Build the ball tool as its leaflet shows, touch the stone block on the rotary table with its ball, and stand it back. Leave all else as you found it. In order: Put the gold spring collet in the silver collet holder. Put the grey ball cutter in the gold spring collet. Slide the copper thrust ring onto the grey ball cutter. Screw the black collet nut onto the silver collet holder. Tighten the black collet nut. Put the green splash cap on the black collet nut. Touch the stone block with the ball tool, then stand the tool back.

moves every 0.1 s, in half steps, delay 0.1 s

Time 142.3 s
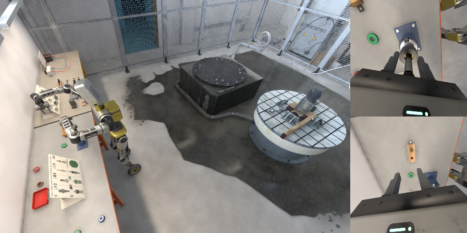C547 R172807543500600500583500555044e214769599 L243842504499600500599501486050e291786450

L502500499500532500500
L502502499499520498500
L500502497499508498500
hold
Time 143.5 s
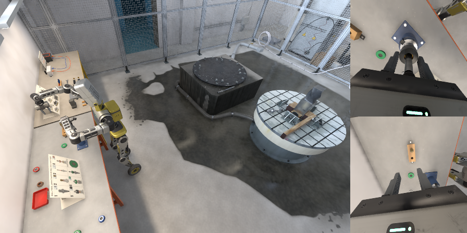C547 R171807543500600500583500555044e214769599 L243842504500600500580500440049e291788450

L503500498500522500500
hold
hold
L503502498499500498500
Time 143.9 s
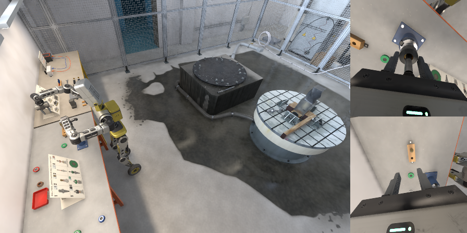C547 R172807543500600500583500555044e214769599 L243842504499600500573501432049e291788449

hold
hold
L503500498499504498500
L503500498499512498500
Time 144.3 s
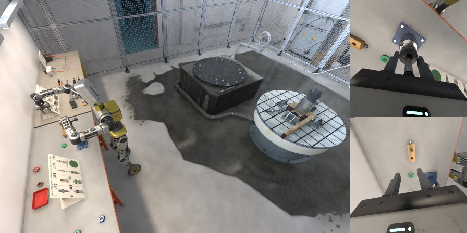C547 R171807543500600500583500555044e214769599 L243842504500600500572500430049e291788450

L503502498499526498500
L503502498499536498500e502498499
L502500496499540498500
L504500495499542498500
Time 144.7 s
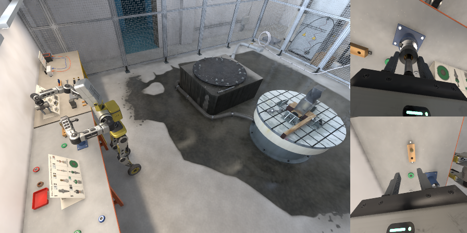C547 R171807543500600500583500555044e214769599 L243842504500600500554500416049e291788450

L504500495499534498500
L505502497499522498500
L502502496499510498500
hold
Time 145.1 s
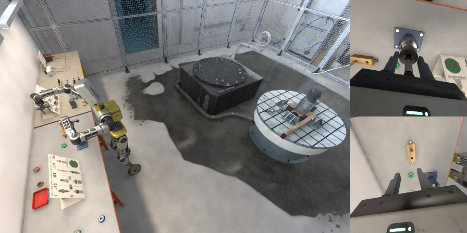C547 R172807543500600500583500555044e214769599 L243842504500600500538500407049e290789450

hold
L502500496500506500500
L502500496500514500500
L501502494499526498500
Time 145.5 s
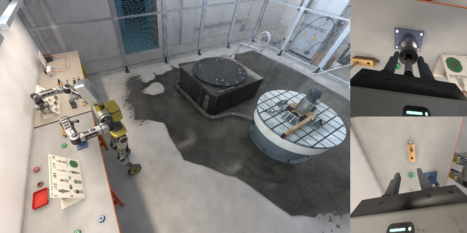C547 R172807543500600500583500555044e214769599 L243842504500600501530501405049e291789449

L501502494497536500500
L500500493498540501500
L501500494498540501500e502496499
L501500494498532501500
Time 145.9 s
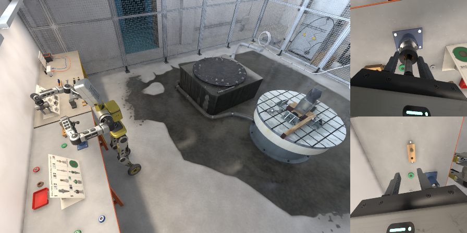C547 R172807543500600500583500555044e214769599 L243842504500600500506500400049e291790449

L501500494497522500500
L499500496499512498500
hold
hold
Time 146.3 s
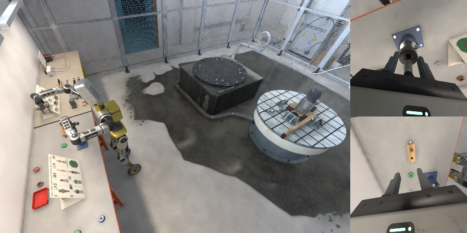C547 R172807543500600500583500555044e214769599 L243842504500600500495500400049e290790450

L501500494498506501500
L499500496498514501500
L499500496498528501500
L499500496498538501500
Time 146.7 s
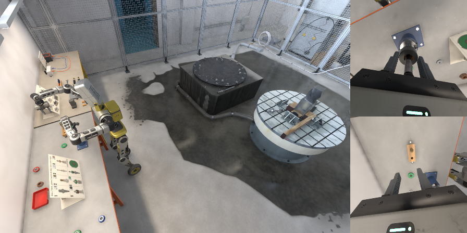C547 R172807543500600500583500555044e214769599 L243842504500600500484500401050e291790449

L499500496500542500500
L498500497500540500500
L498500497498530501490
L496502498498520501490
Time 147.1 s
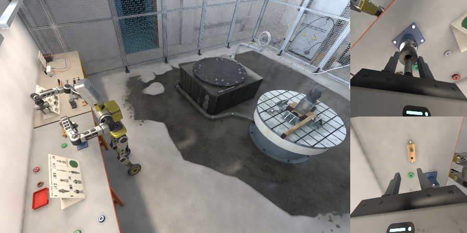C547 R172807543500600500583500555044e214769599 L244842504500600500458500409048e291791449

L493500497498510501490
hold
hold
hold
hold
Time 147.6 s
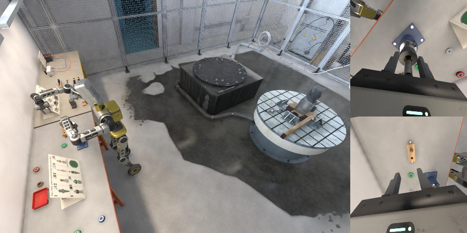C547 R172807543500600500583500555044e214769599 L244842503501600499455500411048e290791449

R505502487500500500520 L493500500501502502516
R513504469500500500536
R524518447 L500502500
R532534431 L502498499
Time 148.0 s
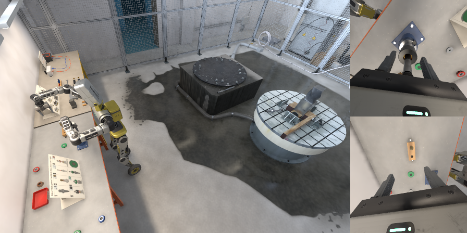C547 R174808537500600500583500555080e214769596 L243842503500600500454500411064e290791449

R535556427 L500484500
R531570432 L500464500e503476500
R530578438 L500436500e503460505
R529580441 L502414496e506452505
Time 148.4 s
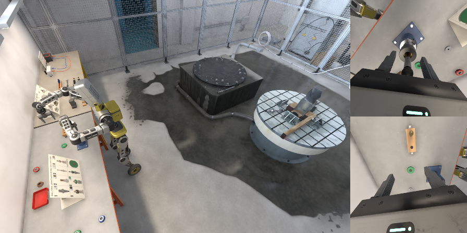C547 R182825521500600500583500555080e212772588 L243832503500600500454500411064e291786450

R528582442 L513410481500490500500e519454492
R528582442 L527422459500476500500
R527586445 L543448436500460500500
R523590450 L553472419502450499500
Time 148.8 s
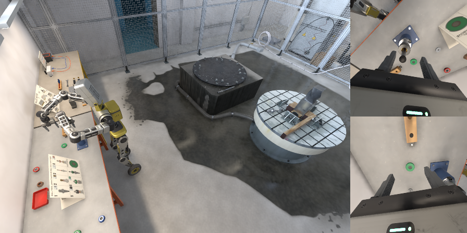C547 R188843509500600500583500555080e210778578 L250818493499600500474500403064e298779445

R519592457e496534456 L558484411502446499500e580494437
R517594461e499536457 L559484410500446500500
R514598468e500542461 L560484412500446500500
R513600474 L559484413500446500500
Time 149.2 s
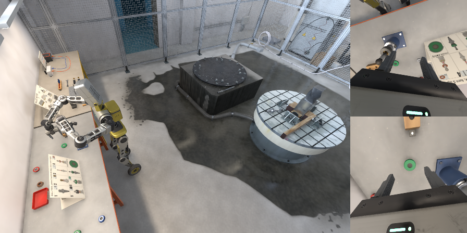C547 R192864501500600500583500555080e209787568 L263815474499600501514501401064e316778432

R510598476 L558484411499444498500e594486467
R511590478 L558484411500446497500e597484474
R509568484 L558484411502446499500e593496479
R505544489 L558484411500446500500
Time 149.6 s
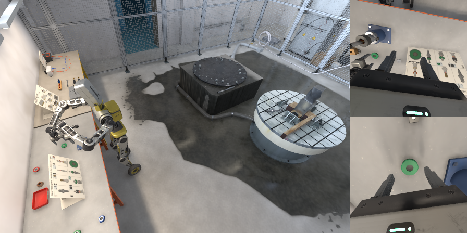C547 R194880497500600500583500555080e211797561 L274811457499600501549501413064e337776426

R501520494 L559484413499446498500
L553484419499450498500
L540488438500464500500
L526492460500476500500
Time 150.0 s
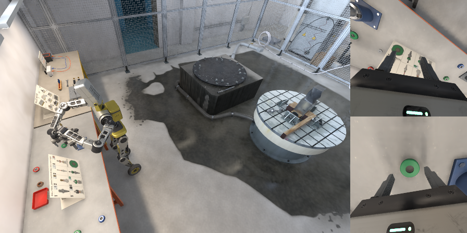C547 R194882496500600500583500555080e211799560 L286808439498600501577502436064e351779424

L512496482
hold
hold
hold
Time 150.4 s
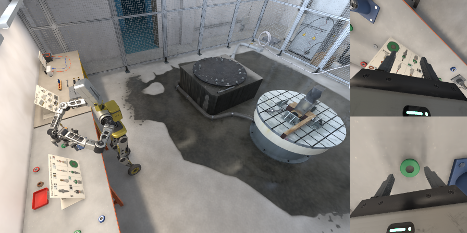C547 R194882496500600500583500555080e211799560 L287808438499600501579501439064e353780424

hold
R501514502
R502530503
R503538505
R502532503
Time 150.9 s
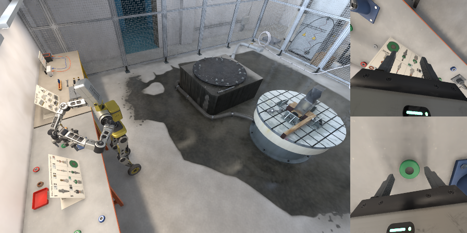C547 R194887497500600500583500556080e211801560 L287808438499600501579501438064e353780424

R502520503
hold
hold
R500500500500500500460
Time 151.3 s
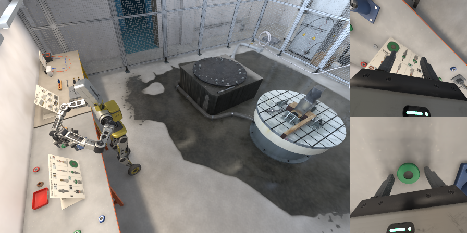C547 R195890497500600500583500556080e211803560 L287808438499600501579501438064e353780424

R500500500500500500460
R500500500500500500460
R500500500500500500490
R500500500500500500490
R500500500500500500490
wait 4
R500482500
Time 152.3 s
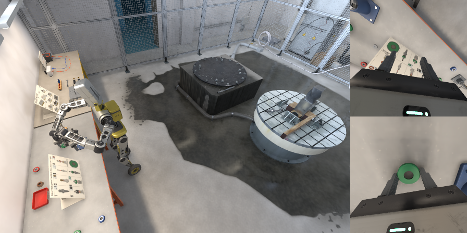C547 R195890497500600500583500556057e211803560 L287808438499600501579501438064e353780424

R502460499
R507430503
R515406504
R518392505
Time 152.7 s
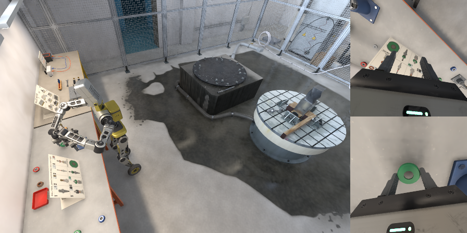C547 R196879498500600500583500556057e210794564 L287808438499600501579501438064e353780424

R521390505
R522390507e505436521
R522388507
R520388508
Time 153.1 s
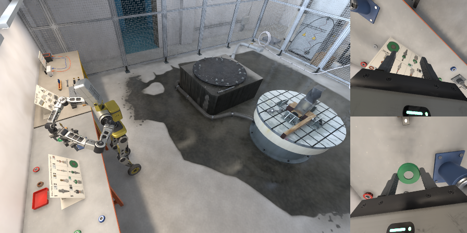C547 R201852499500600500583501555057e211781569 L287808438499600501579501438064e353780424

R519390506
R519390506
R525392507
R537396511e520448511
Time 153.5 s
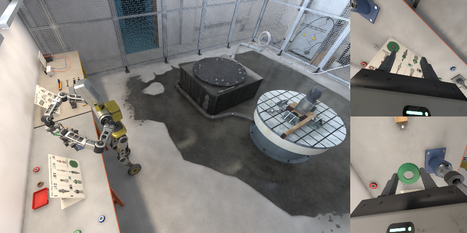C547 R205828501500600500583500555057e213771573 L287808438499600501579501438064e353780424

R550406516e520448515
R572436523
R592470531
R600498535
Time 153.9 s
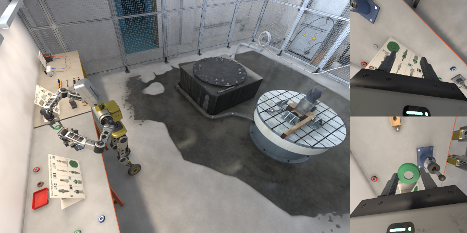C547 R217814505499600500583501556057e217762578 L287808438499600501579501438064e353780424

R597510535502500499500
R576512525e508486511
R549510515e506488505
R525506507
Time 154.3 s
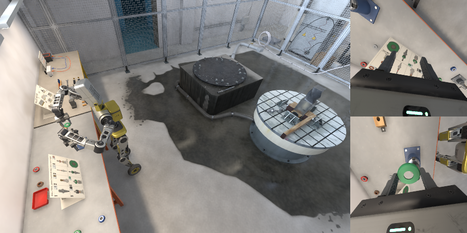C547 R236816511499600500583500555057e218759581 L287808438499600501579501438064e353780424

hold
hold
hold
R506504488
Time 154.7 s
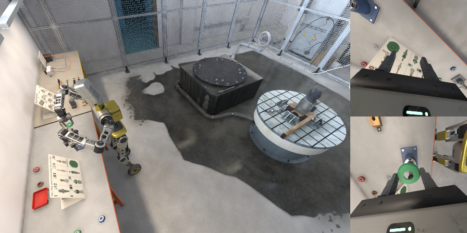C547 R237816512500600500583500555057e218759581 L287808438499600501579501438064e353779424

R516508477
R523514467
R524518464
R516524474497500500500
